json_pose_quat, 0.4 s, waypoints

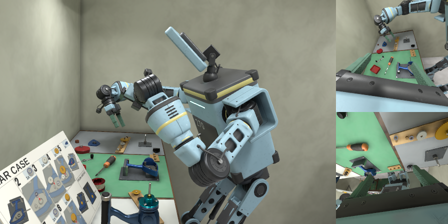R 474 -332 164, -42 38 -82, -41 -89 -20, 110. L 473 114 365, 0 -91 -41, -88 19 -43, 110. Base. Camera 660 1098 540, -30 -93 -19, -95 30 7
{"right": {"position": [0.474, -0.332, 0.164], "rotation": [0.156, -0.938, 0.176, 0.253], "gripper": 0.110}, "left": {"position": [0.473, 0.114, 0.365], "rotation": [0.279, 0.434, -0.720, 0.464], "gripper": 0.110}, "base": [0.000, 0.000, 0.000]}

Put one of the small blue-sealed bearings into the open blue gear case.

{"right": {"position": [0.471, -0.338, 0.145], "rotation": [0.071, -0.932, 0.187, 0.303]}, "left": {"rotation": [0.279, 0.433, -0.721, 0.464]}}
